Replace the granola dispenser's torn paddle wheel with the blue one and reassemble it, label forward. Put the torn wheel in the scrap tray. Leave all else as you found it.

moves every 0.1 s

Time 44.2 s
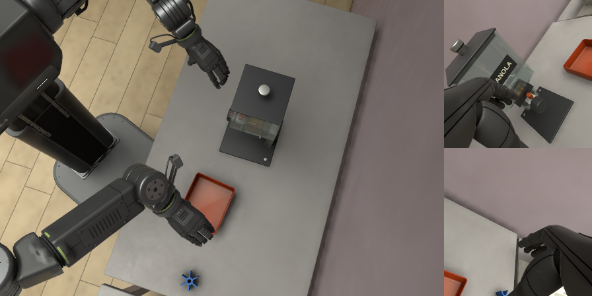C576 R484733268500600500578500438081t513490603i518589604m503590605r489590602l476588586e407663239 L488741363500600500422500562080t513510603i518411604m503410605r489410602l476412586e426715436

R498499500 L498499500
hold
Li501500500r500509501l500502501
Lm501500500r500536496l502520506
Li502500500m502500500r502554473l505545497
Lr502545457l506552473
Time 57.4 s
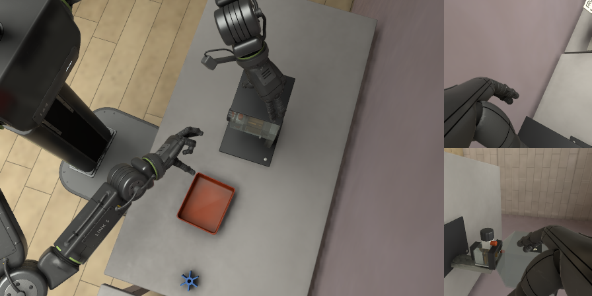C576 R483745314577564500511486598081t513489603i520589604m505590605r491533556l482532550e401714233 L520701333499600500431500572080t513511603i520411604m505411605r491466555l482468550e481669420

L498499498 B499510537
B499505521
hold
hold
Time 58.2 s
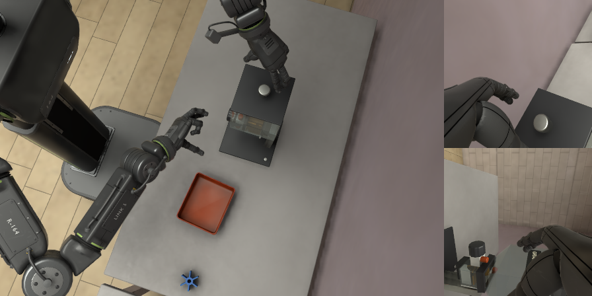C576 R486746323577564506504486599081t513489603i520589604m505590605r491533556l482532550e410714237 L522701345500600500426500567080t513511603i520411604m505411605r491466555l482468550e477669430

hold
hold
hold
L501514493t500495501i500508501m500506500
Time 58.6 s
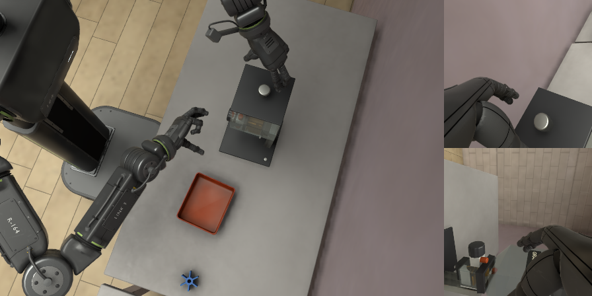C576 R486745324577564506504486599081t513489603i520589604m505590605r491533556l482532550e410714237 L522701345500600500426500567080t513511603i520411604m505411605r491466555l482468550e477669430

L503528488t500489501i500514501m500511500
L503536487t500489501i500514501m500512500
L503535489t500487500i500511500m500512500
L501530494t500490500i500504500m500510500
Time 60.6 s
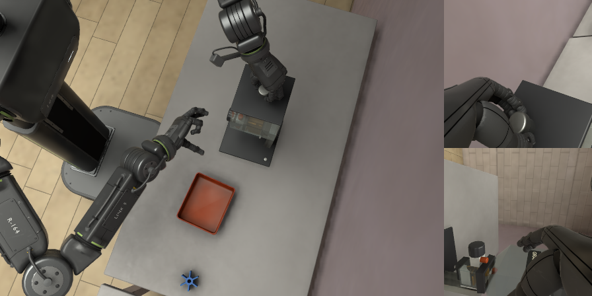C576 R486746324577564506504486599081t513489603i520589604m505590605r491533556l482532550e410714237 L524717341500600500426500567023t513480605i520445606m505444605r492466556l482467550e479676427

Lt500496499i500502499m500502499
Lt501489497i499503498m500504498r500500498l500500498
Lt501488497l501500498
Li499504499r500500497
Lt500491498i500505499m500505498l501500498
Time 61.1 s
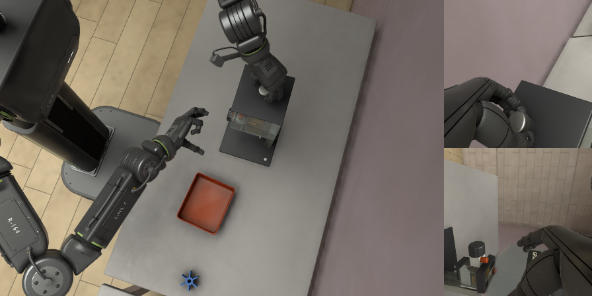C576 R486746324577564506504486599081t513489603i520589604m505590605r491533556l482532550e410714237 L524717341499600500426500567021t513478604i520445605m505444605r492466554l483467549e479676427

Lr500500498
Lr500500498l500500498
hold
Lr500500498l500500498
hold
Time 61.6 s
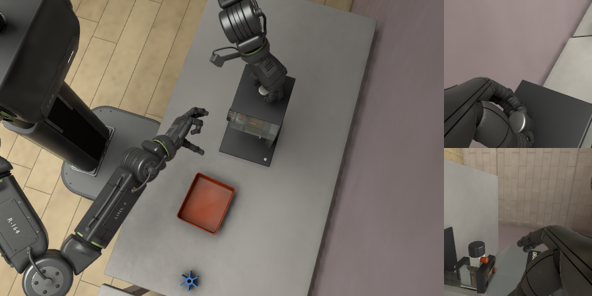C576 R486746324577564506504486599081t513489603i520589604m505590605r491533556l482532550e410714237 L524717341500600500426500567020t513478604i520446605m506444605r492466551l482467546e479676427

Lr500500498l500499498
L499498501
hold
L499498502r500499498l500499499
L499498501
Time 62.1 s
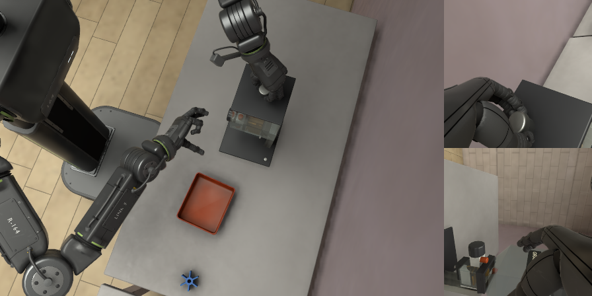C576 R486746324577564506504486599081t513489603i520589604m505590605r491533556l482532550e410714237 L524717341500600500426500567020t513478604i520446605m506444605r492466548l482466544e479676428

hold
hold
L499495500
L498492500t501491498m499504499r499499499l500499499
L498488500
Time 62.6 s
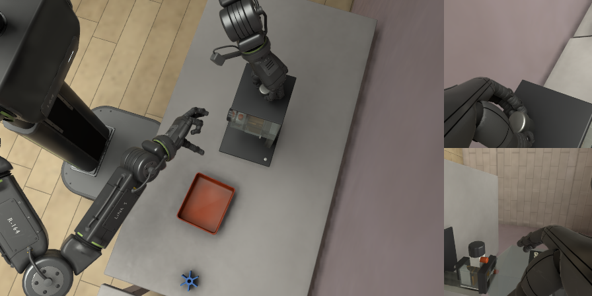C576 R486746324577564506504486599081t513489603i520589604m505590605r491533556l482532550e410714237 L524716341500600500426500567020t513478604i520446605m505444605r492465547l482465543e479676428

L498486501e499490498
L498483501t501489498i499505499m500505498r500499500e499490498
L499482500t501488497i499506498m500506498
L498485500t501487497i498507498m500507498
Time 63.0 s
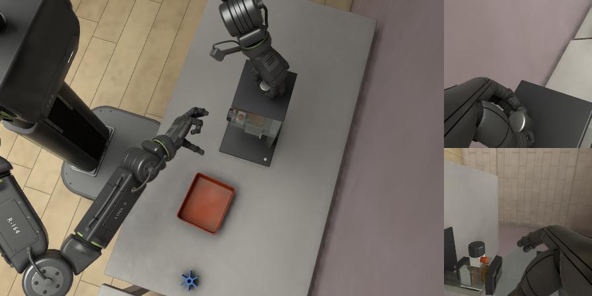C576 R486746324577564506504486599081t513489603i520589604m505590605r491533556l482532550e410714237 L524711341499600500426500567020t513478604i520446605m505445605r491464547l482465542e479673427

hold
Lt501486496i499507498
Lm500507497
hold
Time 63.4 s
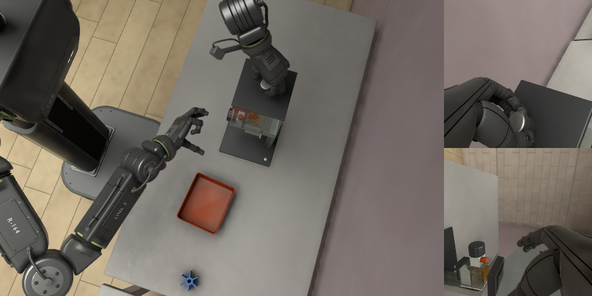C576 R486746324577564506504486599081t513489603i520589604m505590605r491533556l482532550e410714237 L524710341500600500426500567019t513478604i520447605m505445605r491464547l482465542e479672427

hold
hold
L499499500
hold
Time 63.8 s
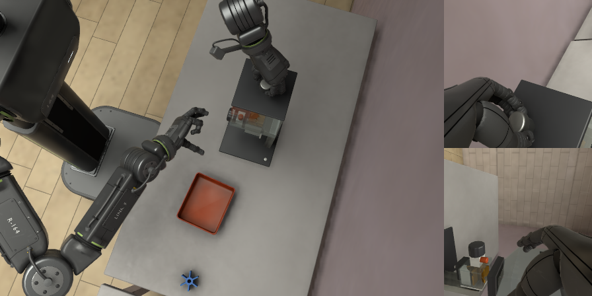C576 R486746324577564506504486599081t513489603i520589604m505590605r491533556l482532550e410714237 L524710341500600500426500567019t513478604i520447605m505445605r491464547l482465542e479672427

L499500500
hold
hold
hold
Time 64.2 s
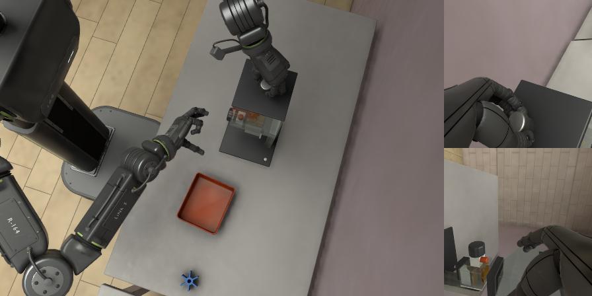C576 R486746324577564506504486599081t513489603i520589604m505590605r491533556l482532550e410714237 L524710341499600500426500567019t513478604i520447605m505445605r491464547l482465542e479672427

hold
hold
hold
hold
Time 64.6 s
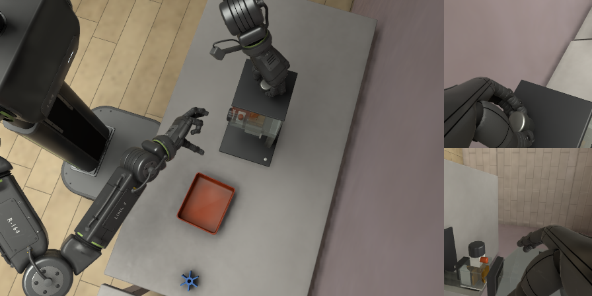C576 R486746324577564506504486599081t513489603i520589604m505590605r491533556l482532550e410714237 L524710341500600500426500567019t513478604i520447605m505445605r491464547l482465542e479672427

hold
L499498503
L500497506
L502496511
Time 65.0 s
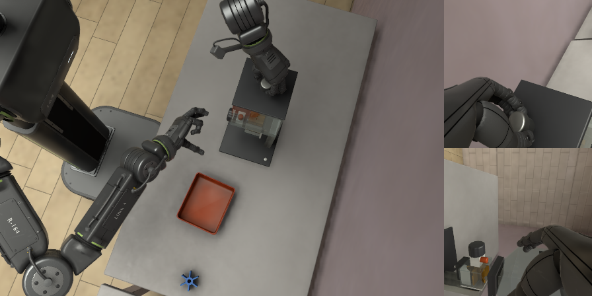C576 R486746324577564506504486599081t513489603i520589604m505590605r491533556l482532550e410714237 L524710342500600500426500567019t513478604i520447605m505445605r491464547l482465542e479672428

L504496517
L506496526
L509497534
L512498543
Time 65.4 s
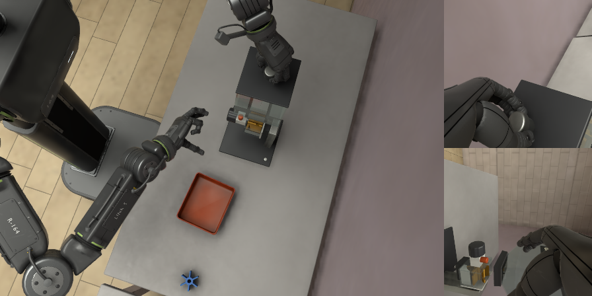C576 R486746324577564506504486599081t513489603i520589604m505590605r491533556l482532550e410714237 L527709351500600500426500567019t513478604i520447605m505445605r491464547l482465542e477673433

L514501550
L516507555e484510532
L517513557e483511531
L516521555e484511527
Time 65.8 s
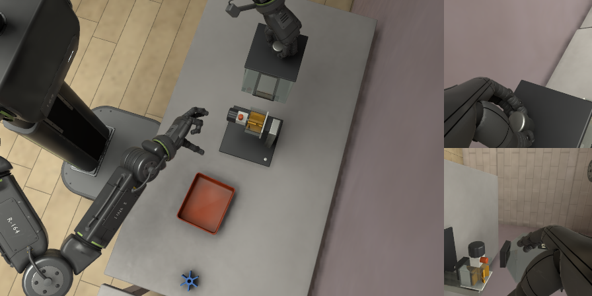C576 R486746324577564506504486599081t513489603i520589604m505590605r491533556l482532550e410714237 L532712368500600500426500567019t513478604i520447605m505445605r491464547l482465542e472677443

L515529552
L513538546
L511545541
L509550534
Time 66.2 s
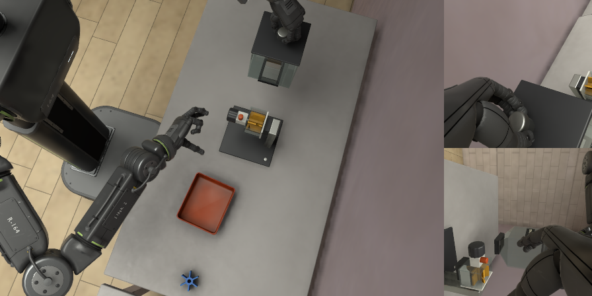C576 R486746324577564506504486599081t513489603i520589604m505590605r491533556l482532550e410714237 L537725383499600499426500567019t513478604i520447605m505445605r491464547l482465542e467682451

L507554528
L504554522
L503553516
L501548511e500513499
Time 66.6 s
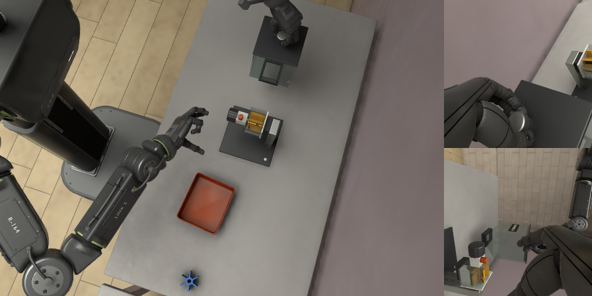C576 R486746324577564506504486599081t513489603i520589604m505590605r491533556l482532550e410714237 L539743391499600500426500567019t513478604i520447605m505445605r491464547l482465542e465689453

L500542507
L499533504
L499524502t500486496
L498516500
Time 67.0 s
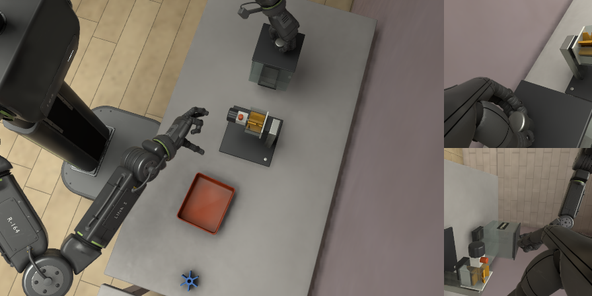C576 R486746324577564506504486599081t513489603i520589604m505590605r491533556l482532550e410714238 L540754392499600500426500567019t513478604i520447605m505445605r491464547l482465542e465692452

L498510500
L498507499
L498506499
hold
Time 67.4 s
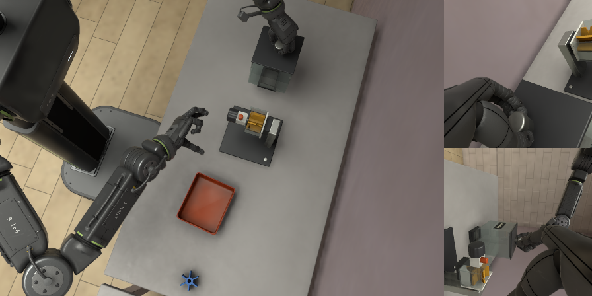C576 R486746324577564506504486599081t513489603i520589604m505590605r491533556l482532550e410714238 L539758392500600500426500567019t513477604i520447605m505445605r491464547l482465542e466693452

hold
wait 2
L499501500t500490498i499505499m500505499
Lt500497500i500502500m500502500
Lt500501500i500499500m500499500
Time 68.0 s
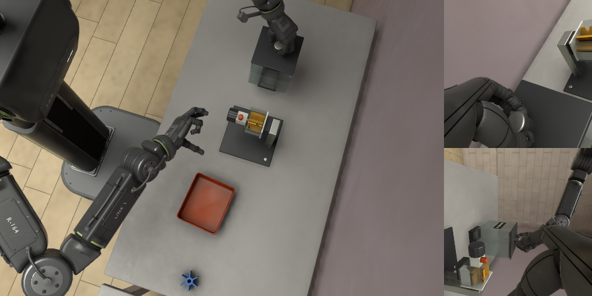C576 R486745324577564506504486599081t513489603i520589604m505590605r491533556l482532550e410714238 L539758392500600500426500567020t513479604i520447605m505445605r491464547l482465542e466693452

Lt500501500
Lt500501500i500498500m500498500
Lt500502500i500497500m500497500
Lt500505500i500492500m500493500r500501501l500501501
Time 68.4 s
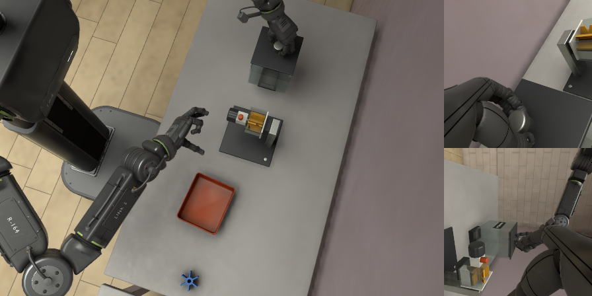C576 R486746324577564506504486599081t513489603i520589604m505590605r491533556l482532550e410714238 L539758392500600500426500567024t512480604i520444605m505442605r491464547l482465542e466694452

Lt500511500i500487500m500488500l501502502
Li500488500r500502505l500501503
Lr500501504l501502504
Lm500497500l500501505
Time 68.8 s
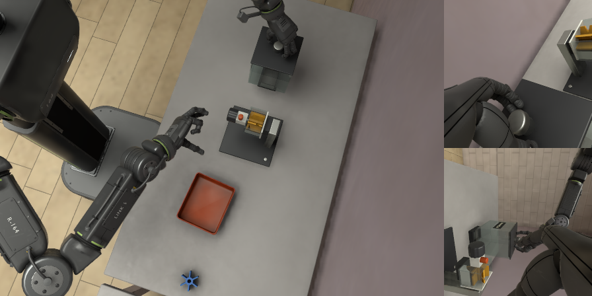C576 R486746324577564506504486599081t513489603i520589604m505590605r491533556l482532550e410714238 L539758392500600500426500567046t512490604i520431605m505431605r492466551l482467546e466694452

Lr500500502
hold
Lr500500502l501500502
L499496500
L499481500r500500502
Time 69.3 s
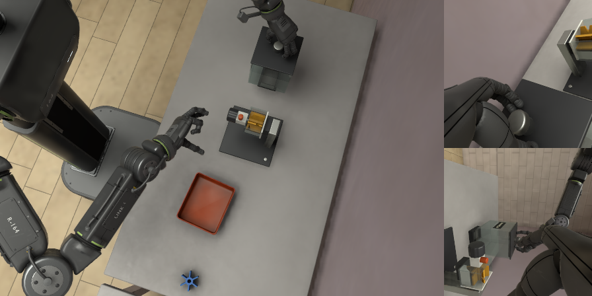C576 R486746324577564506504486599081t513489603i520589604m505590605r491533556l482532550e410714238 L539758392500600500426500567047t512491604i520431605m505430605r492466554l482467550e466694452

L499467500
L499469499
Lr500500501
hold
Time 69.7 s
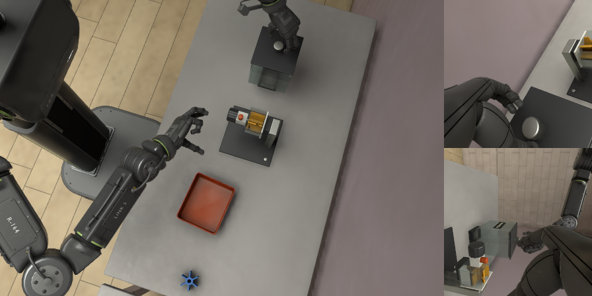C576 R486745324577564506504486599081t513489603i520589604m505590605r491533556l482532550e410714238 L539750392500600500426500567047t512491604i520431605m505430605r492466555l482467550e465691453

hold
L499498500
hold
Li499499501m500501500
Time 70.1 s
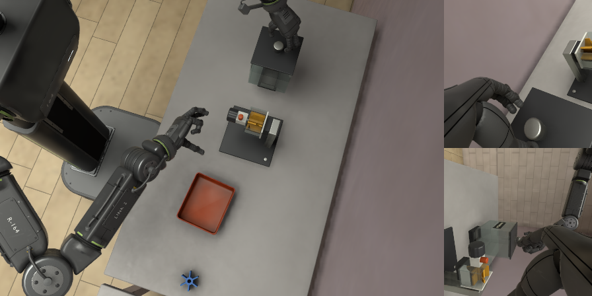C576 R486746324577564506504486599081t513489603i520589604m505590605r491533556l482532550e410714238 L539749392500600500426500567047t512491604i520431605m505430605r492466555l482467550e465691453

Lt500505501i498494501m499509498
Lt500512501i496487501m499522485
Lt500517500i495483499m499531466
Lt500515498i494487497m500523463
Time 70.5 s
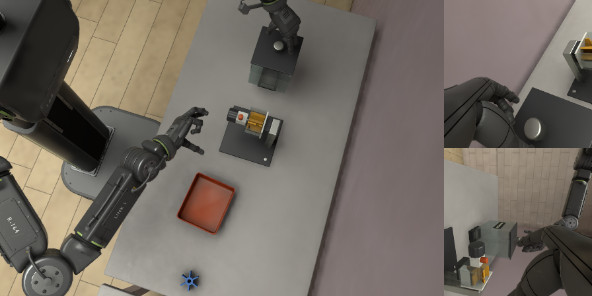C576 R486746324577564506504486599081t513489603i520589604m505590605r491533556l482532550e410714238 L539749392500600500426500567055t512505605i516415605m504459582r492466555l482467550e465691453

Li496493498m501510474
Lm501502489
Lm501500496
Lm500500498
L496498496501502498500t500495501i500510501
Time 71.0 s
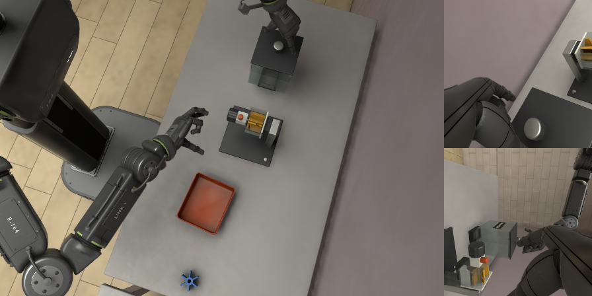C576 R486746324577564506504486599081t513489603i520589604m505590605r491533556l482532550e410714238 L539749392500600500426500567061t512511603i513411604m505463563r492466555l482467550e465691453

L491497491501505496500t500489501i500512501
L483496483502509493500t500488501i500512501
L476495475502514490500t500487500i500511500
L471495469503518488500t500488500i500514500e498496503
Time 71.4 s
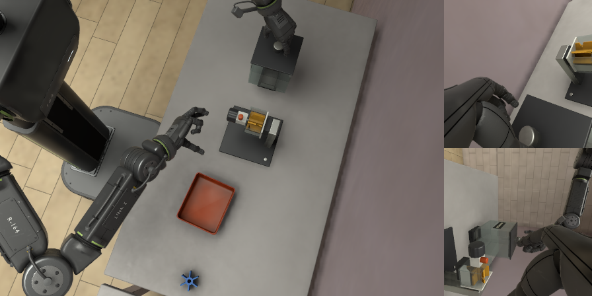C576 R486746324577564506504486599081t513489603i520589604m505590605r491533556l482532550e410714238 L536748388506600502432503573041t512498604i513425605m505463562r492466555l482467550e464691454

L470497466503521487500t500487500i500513500
L470499465504522487500t500488500i500505500
L471502466504522486500i500504500
L472505467503521486500t500499500i500504500l500500499
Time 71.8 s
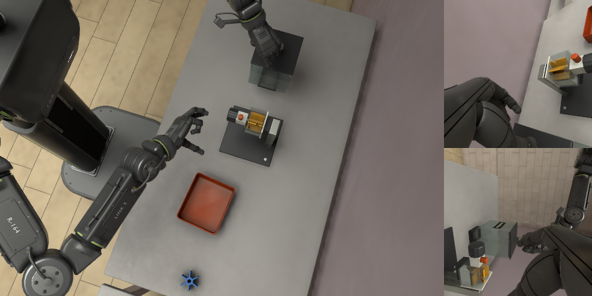C576 R486745324577564506504486599081t513489603i520589604m505590605r491533556l482532550e410714237 L527748377522598503452508587021t512484604i513436605m505463562r492466555l482467550e464690454

L473508467503521486500i500502500
L475510468503521487500t501500500i500501500
L476512468504522487500t501492499i501506499m500500499r500500499
L477513469504522486500t500498500i500501500m500501500r500501500
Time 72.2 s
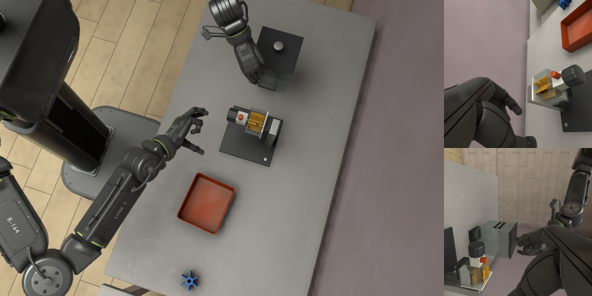C576 R486745324577564506504486599081t513489603i520589604m505590605r491533556l482532550e410714237 L520751366537593500475510596019t513483604i513440605m505463562r492466555l482467550e465693452

L477515469503522486500t500496500i500504500m500501500r500500499
L478516470503521486500t499502500i499497500m500500501r500500501l500500501
L478516470503521486500t500501500
L478517470503521486500
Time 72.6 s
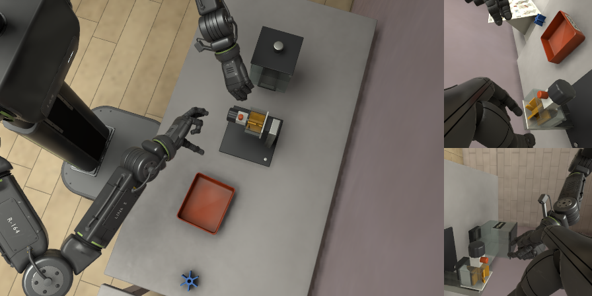C576 R486746324577564506504486599081t513489603i520589604m505590605r491533556l482532550e410714237 L514756356551586493501507600017t513481604i513440605m505464563r492466556l482467550e468696448

L478517470503522486500
L481515473503520487500
L484513478503516490500
L488509485502511493500
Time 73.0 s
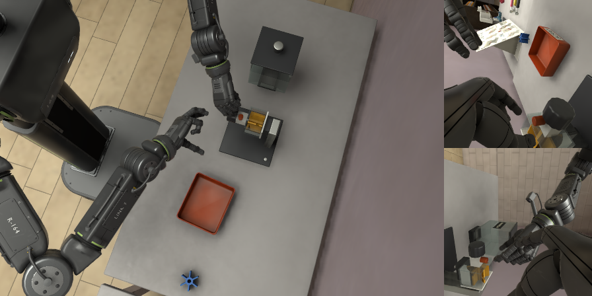C576 R486746324577564506504486599081t513489603i520589604m505590605r491533556l482532550e410714237 L508761347560578484524502597018t513482604i513439605m505464563r492466556l482467550e471700443

L493505492501506496500
hold
hold
hold
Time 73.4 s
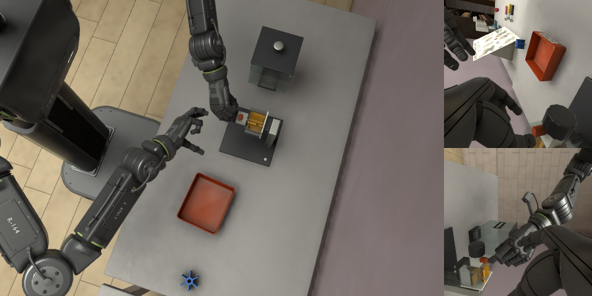C576 R486746324577564506504486599081t513489603i520589604m505590605r491533556l482532550e410714237 L507762344562576482529500596018t513482604i513439605m505464563r492466556l482467550e472701442

L506507498
L513515497500501500500
L514519496
L511517497
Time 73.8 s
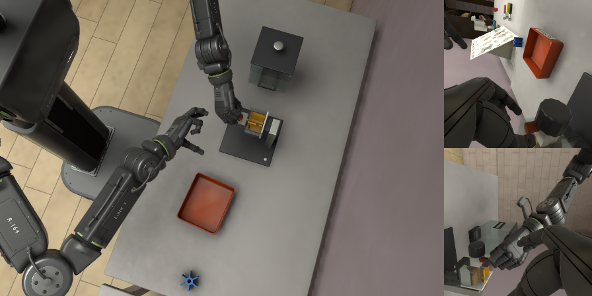C576 R486746324577564506504486599081t513489603i520589604m505590605r491533556l482532550e410714237 L511767343562577481530500595018t513482604i513439605m505464563r492466556l482467550e473702439

L505512499
L501506500500500500500
L499501500
Lt500498500i500501500
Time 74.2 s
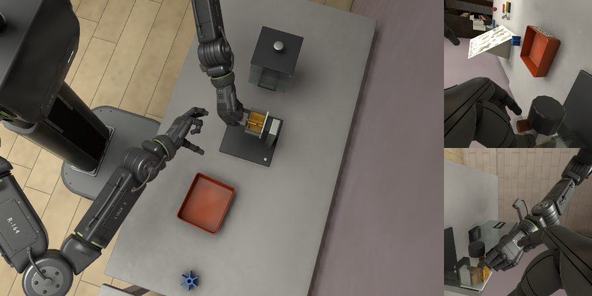C576 R486745324577564506504486599081t513489603i520589604m505590605r491533556l482532550e410714237 L512769343561577481530500595018t513482604i513439605m505464563r492466556l482467550e473703438

Lt500495500i500503500
hold
Lt500496500i500503500
Lt500496500i500503500
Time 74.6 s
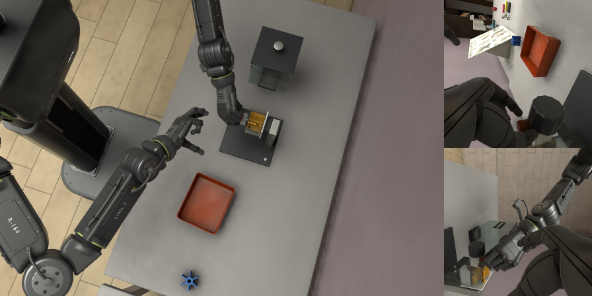C576 R486746324577564506504486599081t513489603i520589604m505590605r491533556l482532550e410714237 L512769343561577481530500595011t513477604i513442605m505464563r492466556l482467550e474703438

Li500503500
Lt500497500i500503500
Lt500497500i500503500
Lt500496500i500503500
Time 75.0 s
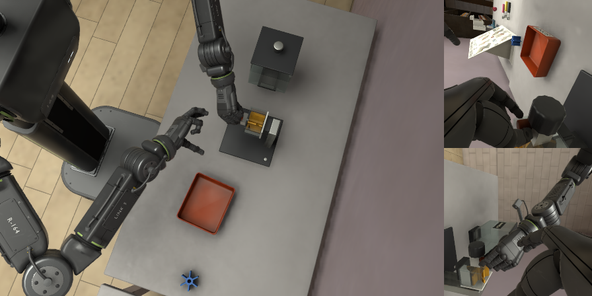C576 R486746324577564506504486599081t513489603i520589604m505590605r491533556l482532550e410714237 L512769343561577481530500595006t513474604i513445605m505464563r492466556l482467550e474703438

Li500503500
Lt500501500i500503500
Li500503501
Li500504501
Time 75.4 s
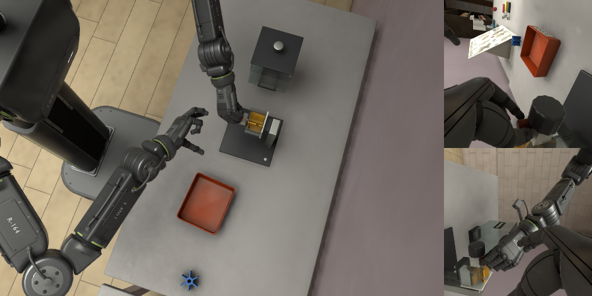C576 R486746324577564506504486599081t513489603i520589604m505590605r491533556l482532550e410714237 L512769343561577481530500595005t513474605i513448606m505464563r492466556l482467550e473703438

Li501505500
Li501507500
Lt500495499i501505498m500500499r500500499l500500499
Lt500490498i501508497m500500497r500500497l500500498
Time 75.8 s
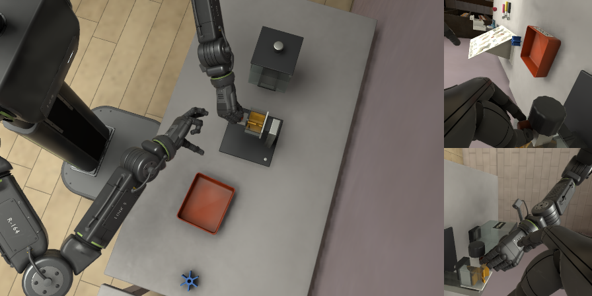C576 R486745324577564506504486599081t513489603i520589604m505590605r491533556l482532550e410714237 L512769343561577481530500595004t513475605i514452606m505463562r492466555l482467550e474703438

Ll501500498
Lt501490497i501509497m500500497l501500498
Lm500500497r500500498l501499498
Lr500500498
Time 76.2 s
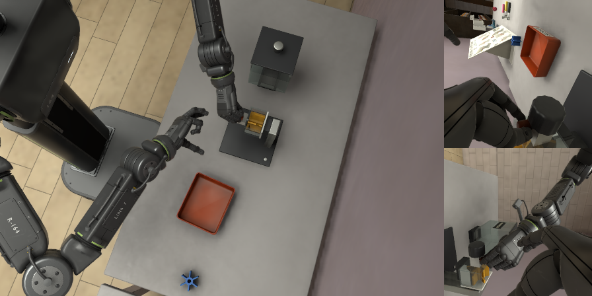C576 R486746324577564506504486599081t513489603i520589604m505590605r491533556l482532550e410714237 L512769343561577481530500595003t513473604i513451606m505463558r492466552l483467547e474703438

Lt501491498m500500497r500500498l500500498
hold
Lm500500497r500500498l500500498
hold
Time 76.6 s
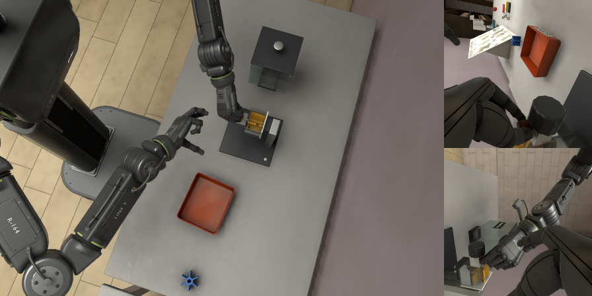C576 R486746324577564506504486599081t513489603i520589604m505590605r491533556l482532550e410714237 L512769343561577481530500595003t513473605i513451606m505463556r492466550l482467545e474703438

L499495500
L499487500
L499479500m500499499r500499499l500499499
L499474500e503480501
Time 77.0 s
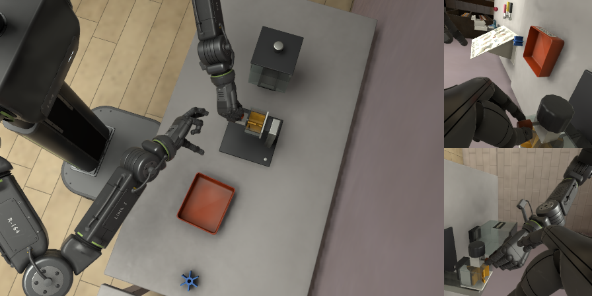C576 R486746324577564506504486599081t513489603i520589604m505590605r491533556l482532550e410714237 L512765343561577481530500595003t513473605i513451606m505463554r492466549l482466544e474701438

L499478500e503482500
L499486500e503487498
L499493500r500499499
hold
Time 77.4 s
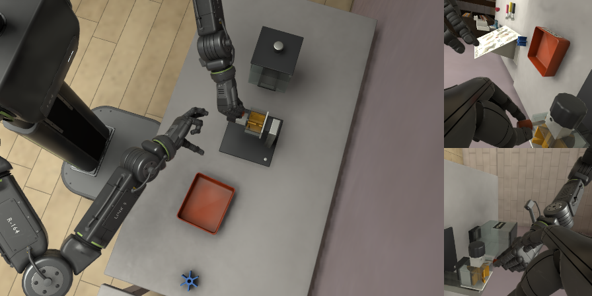C576 R486746324577564506504486599081t513489603i520589604m505590605r491533556l482532550e410714237 L512760343561577481530500595004t513473605i513451606m505462554r492465548l482466544e474697439

hold
hold
L500495508
R500501503499501500500t500503501i500495501m500497500 L501490518
R505511514493503500500t500508501i500489501m500492500 L502483532
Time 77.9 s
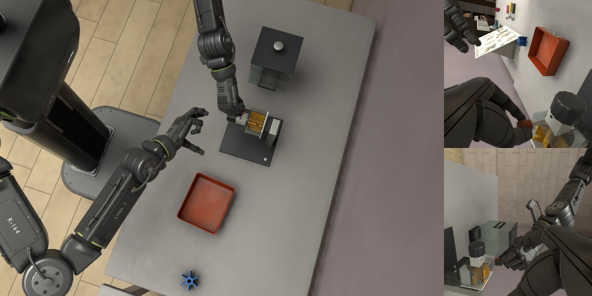C576 R486746324577564506504486599081t513490603i520588605m505589605r491533556l482532550e411714238 L512759345562577481530500595004t513473605i513451606m505462554r492465548l482466544e474695441

R511522528486507500500t500512501i500487501m500488500 L502479542
R516530539481509500500t500511500i500495500m500488500 L501476550
R519533544479511499500t500504500i500496500m500495500 L500475554e472473535
R519534545479511499500i500500499 L498475555e464489540
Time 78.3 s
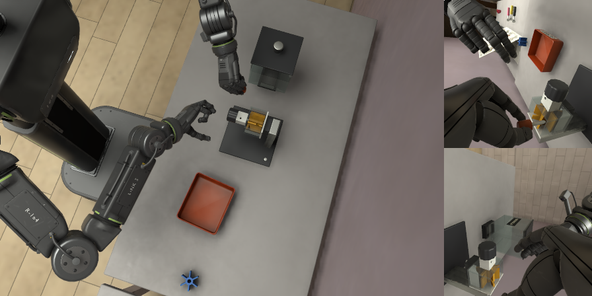C576 R491754333576564489512504599062t513502604i520577606m505576605r491533556l482532550e421723250 L513752360562576481530500595004t513473605i513451606m505462554r492465548l482466544e467684451

R519534544479511499500t500511500i500493500m500495500r500501498l501501499 L497476553e459502542
R520535542479511499500t500503500i500499500m500498500r500501500 L496479545
R521535536480510499500t500511500i500494501m500494500r500500499 L496482535
R521531524485507499500t500496500i500502500m500501500r500500501 L497489521
